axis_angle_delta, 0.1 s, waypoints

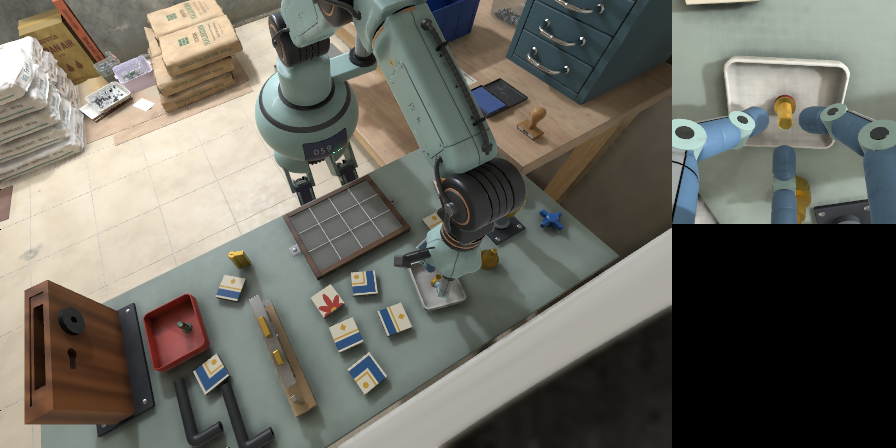R 597 17 54, -1 -1 -100, -78 62 0, 26, tips 0 -21 146, 18 10 146, -18 11 146. Base. Camera 757 -217 642, -51 15 -85, 41 91 -9

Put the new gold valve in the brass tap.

position: 0.0 0.0 -1.1; rotation: -0.01 -1.00 0.03 0.1; gripper: 2.7; thumb: 0.0 -0.1 0.0; index: 0.1 0.1 0.0; middle: 0.0 0.0 0.0
base: 0.0 0.0 0.0
